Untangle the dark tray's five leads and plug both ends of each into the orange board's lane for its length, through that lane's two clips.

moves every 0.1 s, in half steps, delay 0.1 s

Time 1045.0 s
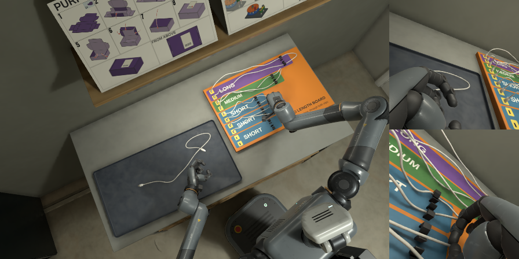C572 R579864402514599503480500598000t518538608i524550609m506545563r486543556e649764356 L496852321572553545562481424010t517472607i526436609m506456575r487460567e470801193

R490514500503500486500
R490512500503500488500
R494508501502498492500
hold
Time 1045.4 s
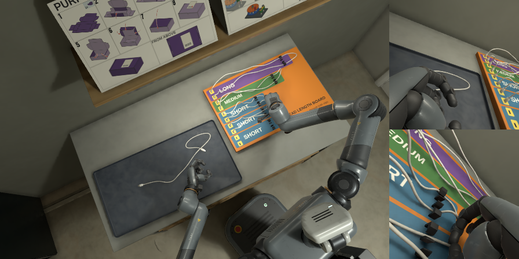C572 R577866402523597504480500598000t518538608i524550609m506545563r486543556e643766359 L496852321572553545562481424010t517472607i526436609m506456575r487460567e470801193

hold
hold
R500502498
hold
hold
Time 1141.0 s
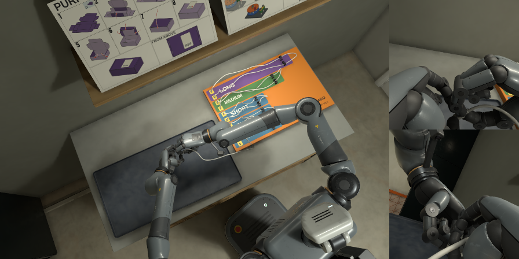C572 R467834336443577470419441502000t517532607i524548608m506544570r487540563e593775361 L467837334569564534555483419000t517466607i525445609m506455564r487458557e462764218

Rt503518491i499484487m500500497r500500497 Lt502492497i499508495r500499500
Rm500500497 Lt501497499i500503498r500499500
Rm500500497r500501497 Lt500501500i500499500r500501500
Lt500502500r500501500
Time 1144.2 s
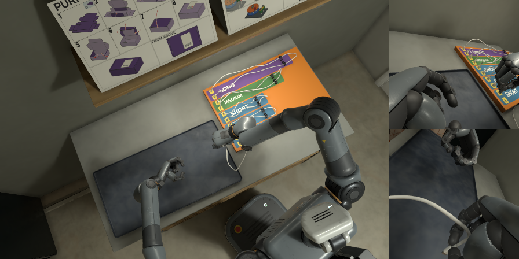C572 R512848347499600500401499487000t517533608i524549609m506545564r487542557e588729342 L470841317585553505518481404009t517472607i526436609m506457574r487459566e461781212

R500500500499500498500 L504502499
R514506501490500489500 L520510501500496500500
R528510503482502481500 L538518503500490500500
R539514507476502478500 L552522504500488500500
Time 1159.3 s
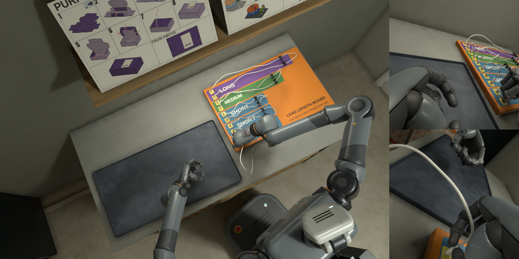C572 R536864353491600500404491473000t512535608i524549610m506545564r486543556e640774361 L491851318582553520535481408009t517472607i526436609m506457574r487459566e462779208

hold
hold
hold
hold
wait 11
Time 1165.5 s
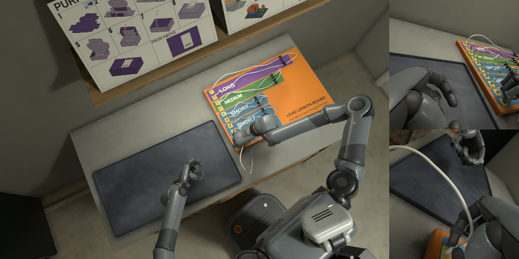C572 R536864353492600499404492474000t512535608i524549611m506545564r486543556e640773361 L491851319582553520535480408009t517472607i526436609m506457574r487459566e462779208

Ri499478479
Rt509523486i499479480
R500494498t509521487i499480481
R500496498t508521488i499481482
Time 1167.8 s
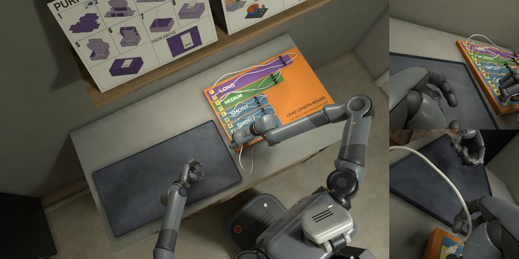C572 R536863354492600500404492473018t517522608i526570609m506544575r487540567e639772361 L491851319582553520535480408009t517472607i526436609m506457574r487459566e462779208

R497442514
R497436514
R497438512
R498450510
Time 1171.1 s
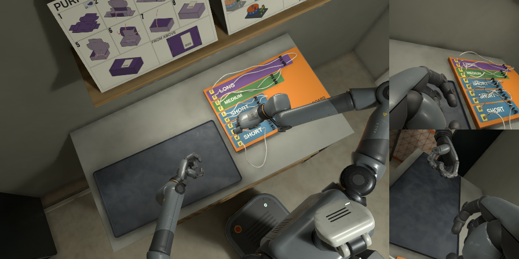C572 R539816356492600497402492485014t517525608i526567609m506544575r487540567e648734357 L491824319582553520535480408009t517472607i526436609m506457574r487459566e462752208

R548570464484546498500t500502500
R543586467486544499500t500502500
R540594468488540499500t500503500
R542598469488538499500t500501499i500497499m500500499r500500499
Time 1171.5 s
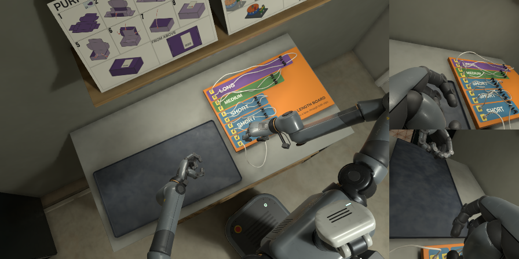C572 R550831348493599488402495519009t518528608i525563609m506544575r487540567e657744353 L491824319582553520535480408009t517472607i526436609m506457574r487459566e462752208

R542596469486540499500t500499500i500499500m500499500r500500501
R544592471486538499500t500500499i500499500m500499500r500500499
R543584473492526500500t500504499i500497499m500500498r500500498
R540572477498512500500t499500500i500500501m500501500r500500499
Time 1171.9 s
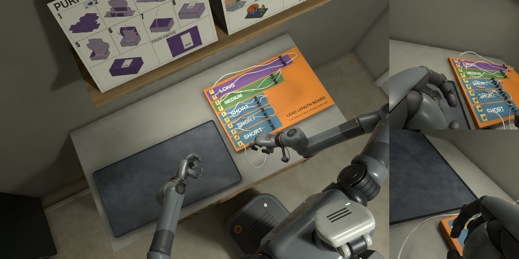C572 R559852341490598481412500547007t518529607i525562608m506543575r487540567e663761349 L491824319582553520535480408009t517472607i526436609m506457574r487459566e462752208

R535558482t500501501r500500501
R530544487i500502501
R518526492m500500501
hold
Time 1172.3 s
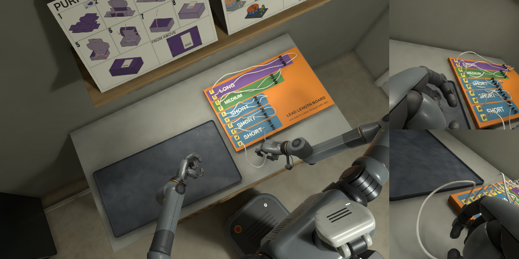C572 R567865337489598481414500551006t517530608i525561609m506544574r487540566e667769343 L491824319582553520535480408009t517472607i526436609m506457574r487459566e462752208

hold
R500500500
Ri500501500
R497512495
R495528488e492524500
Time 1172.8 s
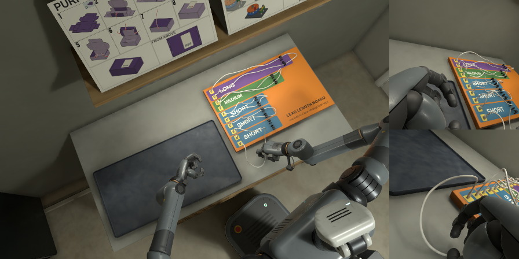C572 R568866336489598481414500551006t517531608i525562609m506544575r487540567e668770342 L491824319582553520535480408009t517472607i526436609m506457574r487459566e462752208

R494532490
R497526497 L500500500
R500516498
R500506498
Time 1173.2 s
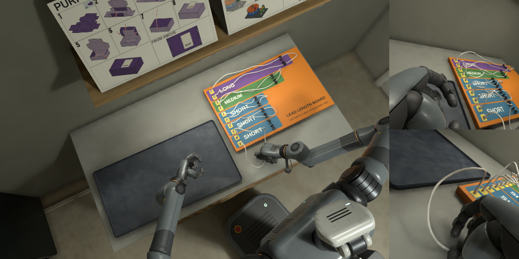C572 R567873335489598481414500551006t517531608i525563609m506544575r487540567e666776342 L491824319582553520535480408009t517472607i526436609m506457574r487459566e462752208

hold
R500500500
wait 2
R500502500t500502500i500498500
Rt500505500i500495500
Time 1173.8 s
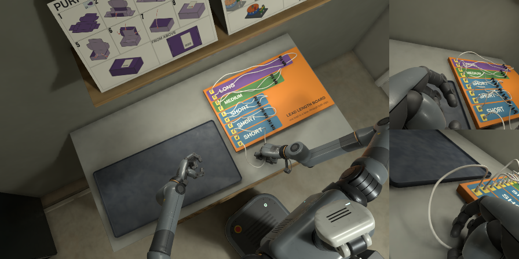C572 R567873335489598481414500551006t517531608i525563609m506544575r487540567e666776341 L491824319582553520535480408009t517472607i526436609m506457574r487459566e462752208

hold
Ri500495500
Rt500502500i500495500
Rt500502500i500495500
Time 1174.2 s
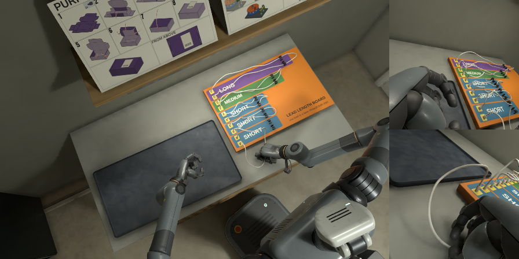C572 R567874335489598481414500551000t518535608i525557609m506544575r487540567e666777341 L491824319582553520535480408009t517472607i526436609m506457574r487459566e462752208

Rt500503500i500495500
Rt500504499i500495499
Rt500504500i500495499
R500502498t500504500i500495499
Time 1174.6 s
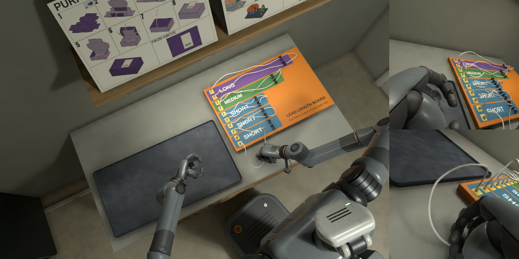C572 R567874335489598481414500551000t518538608i524551609m506544575r487540567e666777341 L491824319582553520535480408009t517472607i526436609m506457574r487459566e462752208

Rt500505500
R500500500t500501499i500498499
Rt500505497i500495496m500500499r500500499
R500500500t501507496i500493495m500500497r500500497
R501490502t501509495i499492494
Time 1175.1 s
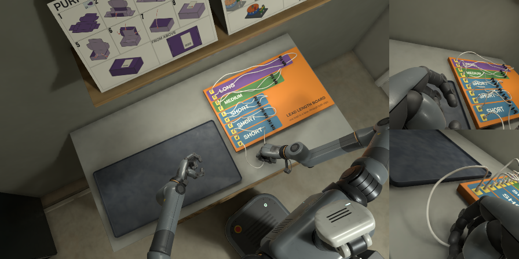C572 R567874335489598481414500551000t518538609i524551610m506544575r487540566e666777341 L491824319582553520535480408009t517472607i526436609m506457574r487459566e462752208

R503480505498502500500m500500497r500500497
R505476505m500500497r500500497
R505478505m500500497r500500497
R503484505m500500497r500500497
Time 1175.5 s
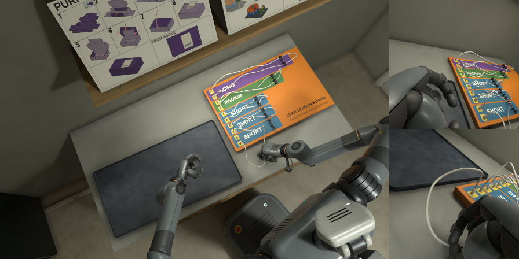C572 R568870335489597480415501552000t518538608i524551610m506544571r487540562e667773342 L491824319582553520535480408009t517472607i526436609m506457574r487459566e462752208

Rm500500497r500500497
Rm500500497
Rm500500497r500501497
R500498500m500500497
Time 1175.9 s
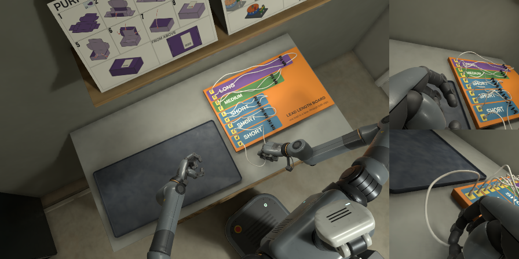C572 R568868336489597480415501552000t518538608i524551610m506544567r487540559e667771342 L491824319582553520535480408009t517472607i526436609m506457574r487459566e462752208

R510488509500508500500m500500497
R524474520500516498500m500501498r500501499
R534464529502522499500
R538462532502524499500r500501499
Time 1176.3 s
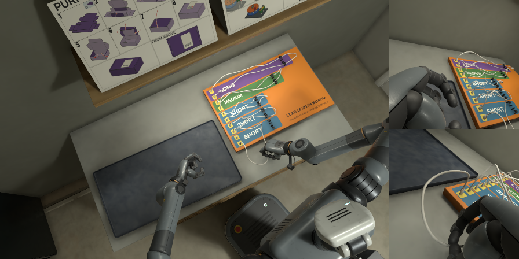C572 R571864339488598481419502559000t518538608i524551610m506545564r487542557e669768342 L491824319582553520535480408009t517472607i526436609m506457574r487459566e462752208

R536466537502526499500
R533472543503528497500
R532478547503530497500
R529484550503530495500
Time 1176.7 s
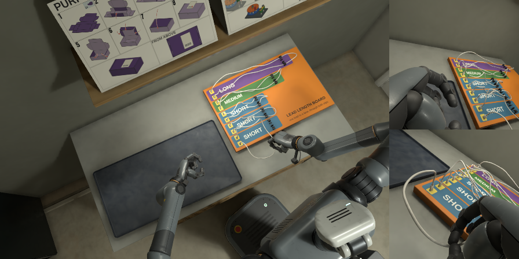C572 R578858346487598485431501572000t518538608i524551610m506545563r486542556e674758339 L491824319582553520535480408009t517472607i526436609m506457574r487459566e462752208

R526488554503530495500
R526490555503530495500
R522496553503526495500
R515500549504522493500e492498508
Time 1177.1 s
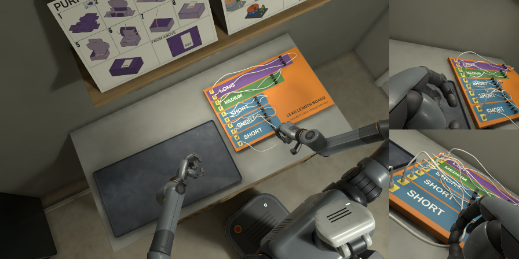C572 R585855360487599491451502587000t518538608i524551610m506545563r486542556e674752339 L491824319582553520535480408009t517472607i526436609m506457574r487459566e462752208

R511504548504520493500e491506510
R509506547504520493500e491514510
R510508544504518493500
R509506539504516493500
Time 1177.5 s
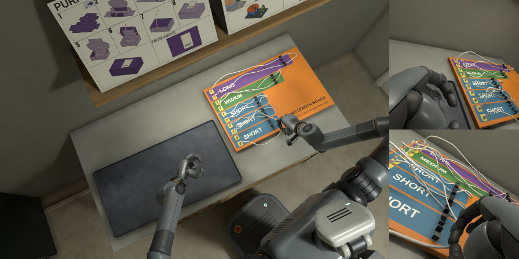C572 R588856370492600495466502594000t517539608i524551610m506545563r486542556e672753341 L491824319582553520535480408009t517472607i526436609m506457574r487459566e462752208

R504504526503510495500
hold
R500500500
hold
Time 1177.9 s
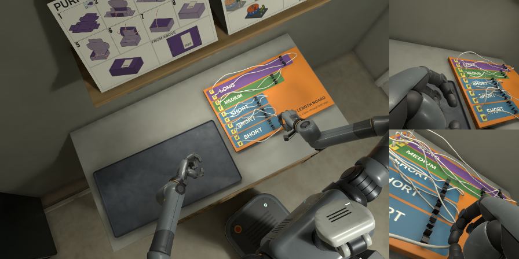C572 R589856375494600497471501596000t517539608i524551610m506545563r486542556e671755342 L491824319582553520535480408009t517472607i526436609m506457574r487459566e462752208

hold
R503504507500506498500
R507510514501514496500
R508514518501518494500
R509516521501520494500
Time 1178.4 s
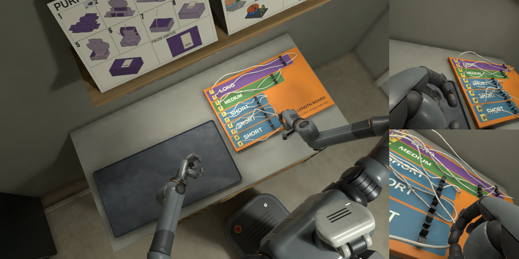C572 R590858377496600498478501598000t517539608i524551610m506545563r486542556e671757342 L491824319582553520535480408009t517472607i526436609m506457574r487459566e462752208

R509518523499522494500
R509516523500522492500
R508514518502518492500
R505510514501514494500
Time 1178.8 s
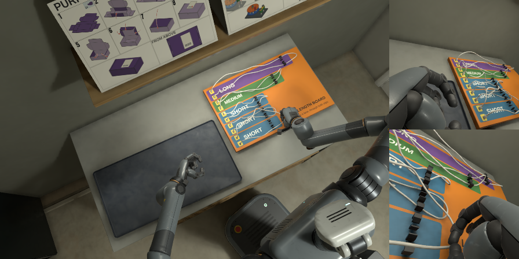C572 R592861381500600498492502600000t517539608i524551610m506545563r486542556e669763344 L491824319582553520535480408009t517472607i526436609m506457574r487459566e462752208

R504506509
hold
hold
R500502502502502492500
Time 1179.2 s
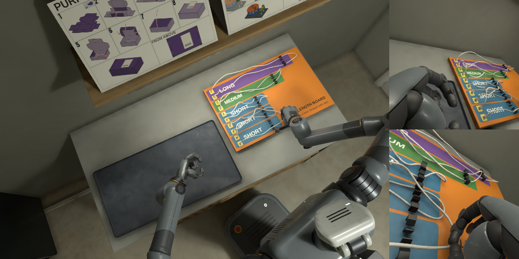C572 R593863383503600498498502600000t517539608i524551610m506545563r486542556e667766344 L491824319582553520535480408009t517472607i526436609m506457574r487459566e462752208

R501506504502502482500
R499510506502500476500
R499510506500498473500
R499506506499500477500
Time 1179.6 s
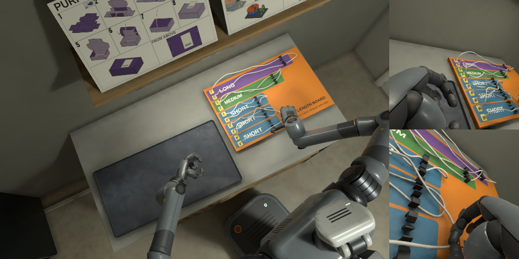C572 R593864384516599499499501600000t517539608i524551610m506545563r486542556e664770346 L491824319582553520535480408009t517472607i526436609m506457574r487459566e462752208

R500504502500500484500
R502504500
R502502500501500496500
hold
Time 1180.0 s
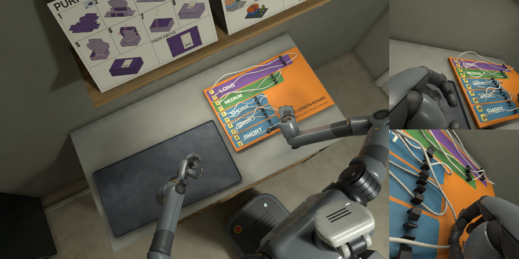C572 R594865385526596499499501600000t517539608i524551610m506545563r486542556e660774347 L491824319582553520535480408009t517472607i526436609m506457574r487459566e462752208

hold
R497506497500506498500
R493510494499512496500
R489508495499514496500e478518507
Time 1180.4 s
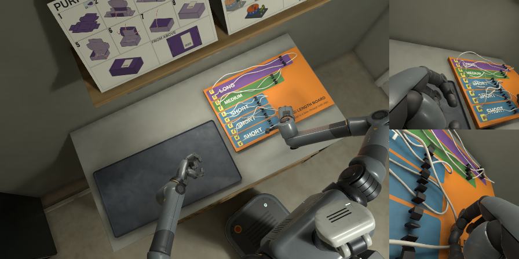C572 R593866384528596499501501600000t517539608i524551610m506545563r486542556e659775347 L491824319582553520535480408009t517472607i526436609m506457574r487459566e462752208

R487504495501512496500
R489502495500508498500
hold
hold
